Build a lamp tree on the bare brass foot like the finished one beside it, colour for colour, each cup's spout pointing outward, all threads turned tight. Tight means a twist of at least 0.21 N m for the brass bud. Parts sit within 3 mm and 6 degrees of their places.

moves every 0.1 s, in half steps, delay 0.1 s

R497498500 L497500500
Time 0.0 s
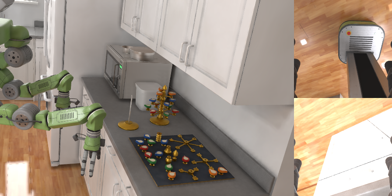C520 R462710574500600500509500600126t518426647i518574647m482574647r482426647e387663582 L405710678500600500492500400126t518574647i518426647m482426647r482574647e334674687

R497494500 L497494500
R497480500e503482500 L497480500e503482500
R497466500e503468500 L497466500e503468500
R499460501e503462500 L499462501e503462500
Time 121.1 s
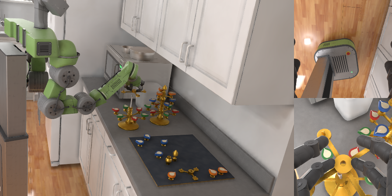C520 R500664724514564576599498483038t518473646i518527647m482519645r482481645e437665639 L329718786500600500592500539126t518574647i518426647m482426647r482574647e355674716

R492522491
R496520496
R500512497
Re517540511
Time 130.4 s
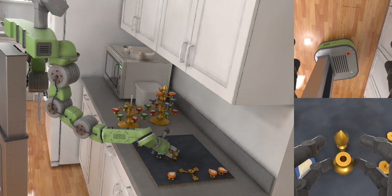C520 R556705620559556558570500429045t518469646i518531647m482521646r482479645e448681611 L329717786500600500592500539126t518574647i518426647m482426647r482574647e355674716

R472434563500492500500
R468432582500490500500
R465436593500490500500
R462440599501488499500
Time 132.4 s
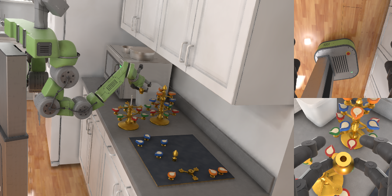C520 R509656716543557570585499448045t518469646i518531647m482521646r482479645e432669637 L329718786500600500592500539126t518574647i518426647m482426647r482574647e355674716

R473524529501522499500
R490520510501512499500
hold
hold
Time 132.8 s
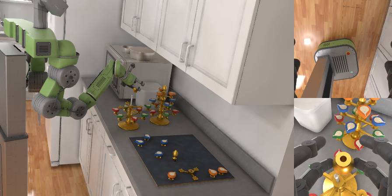C520 R504660722554556563576499435045t518469646i518531647m482521646r482479645e429671638 L329718786500600500592500539126t518574647i518426647m482426647r482574647e355674716

R500498497
R496500499
R486506500
R477512500
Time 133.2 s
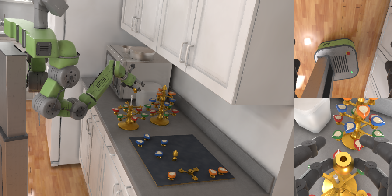C520 R504660722554556563576499436045t518469646i518531647m482521646r482479645e428672637 L329718786500600500592500539126t518574647i518426647m482426647r482574647e355674716

R477520500
R483524497
R490524496
R496518496
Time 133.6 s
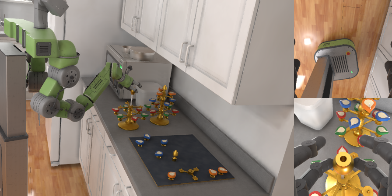C520 R500665723554556563576499436045t518469646i518531647m482521646r482479645e425674635 L329718786500600500592500539126t518574647i518426647m482426647r482574647e355674716

R499510499
hold
R500498497
hold
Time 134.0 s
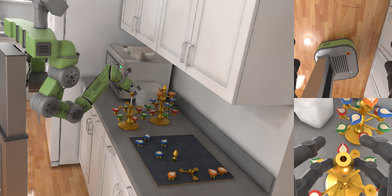C520 R500666723554556563577499436045t518469646i518531647m482521646r482479645e425675634 L329718786500600500592500539126t518574647i518426647m482426647r482574647e355674716

hold
hold
R499498496
hold
R499498496
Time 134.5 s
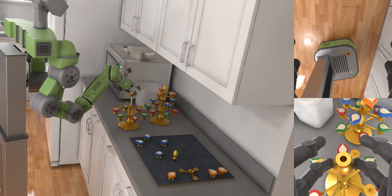C520 R500667722554556563577499436045t518469646i518531647m482521646r482479645e425675634 L329718786500600500592500539126t518574647i518426647m482426647r482574647e355674716

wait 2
R499520496
R499542496
R500556497
R500556497
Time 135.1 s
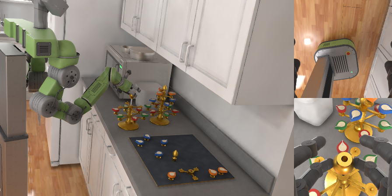C520 R500672722554556563577499436045t518469646i518531647m482521645r482479645e423678632 L329718786500600500592500539126t518574647i518426647m482426647r482574647e355674716

R501550496
R499536496
R499532496
hold
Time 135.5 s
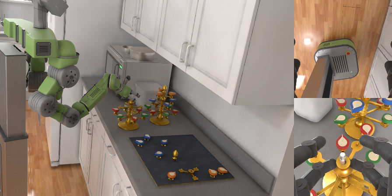C520 R500679722554555564576499436045t518469646i518531647m482518644r482482644e421680630 L329718786500600500592500539126t518574647i518426647m482426647r482574647e355674716

hold
Rm500507500r500493500
Rm500510499r500490499
Rr500492498
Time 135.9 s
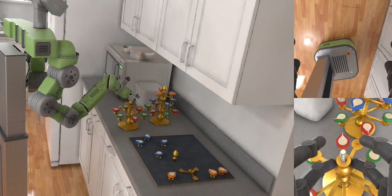C520 R500681722554556563576499436045t518469646i518531647m482522644r482479644e421680630 L329718786500600500592500539126t518574647i518426647m482426647r482574647e355674716

Rm500510499r500492498
R500498497m500507501r500491501
Rm500504503r500495503
Rm500500503r500499503
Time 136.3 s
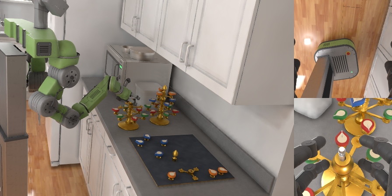C520 R500682722554556563577499436045t518469646i518531647m482532644r482468643e421681630 L329718786500600500592500539126t518574647i518426647m482426647r482574647e355674716

Rr500501502
hold
Rr500501501
hold
hold
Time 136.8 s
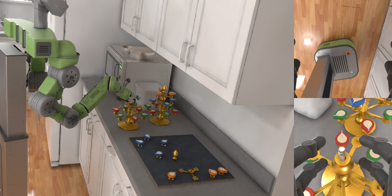C520 R500682722554556563577499436045t518469646i518531647m482531646r482469646e421680630 L329718786500600500592500539126t518574647i518426647m482426647r482574647e355674716

R489480486
R479462473499500501500
R471450462496506504500
R469454454490512510500
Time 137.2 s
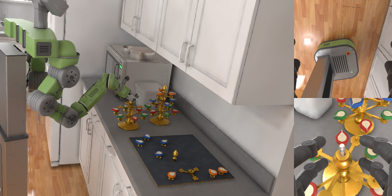C520 R496676718554557562576499435045t518469646i518531647m482531646r482469646e419678628 L329718786500600500592500539126t518574647i518426647m482426647r482574647e355674716

R486480446483514517500
R513506439477514522500
R550516434474512525500
R579512432477508525500
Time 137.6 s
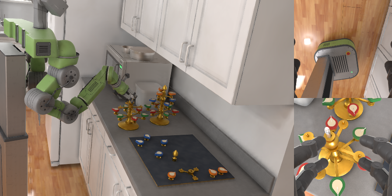C520 R498675705550572547569499428045t518469646i518531647m482531646r482469646e422672630 L329718786500600500592500539126t518574647i518426647m482426647r482574647e355674716

R597514430481500521500
R601522432486494514500
R600534436491492508500
R595542437497492503500
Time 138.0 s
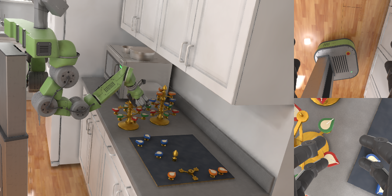C520 R519680692540582540571500430045t518469646i518531647m482531646r482469646e436668635 L329718786500600500592500539126t518574647i518426647m482426647r482574647e355674716

R587550432499490499500
R577556424500484497500
R573566426504482496500
R574568433507480493500
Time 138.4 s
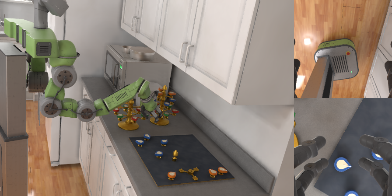C520 R534690679536583544577500437045t518469646i518531647m482531646r482469646e443669633 L329718786500600500592500539126t518574647i518426647m482426647r482574647e355674716

R575568451499482499500
R572564468490482504500
R558554485486486508500
R541540493487490507500
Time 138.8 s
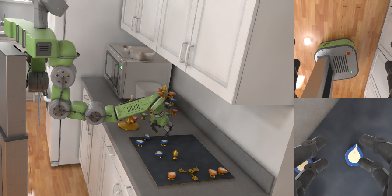C520 R550705669527585546586501449045t518469646i518531647m482531646r482469646e459669630 L329717786500600500592500539126t518574647i518426647m482426647r482574647e355674716

R520520497491494503500
hold
hold
hold
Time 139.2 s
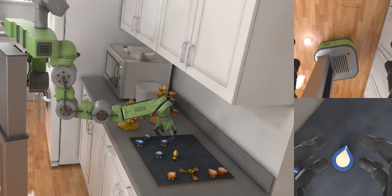C520 R553708669524587544587500451045t518469646i518531647m482531646r482469646e463668631 L329717786500600500592500539126t518574647i518426647m482426647r482574647e355674716

hold
hold
R500502503
R500502503
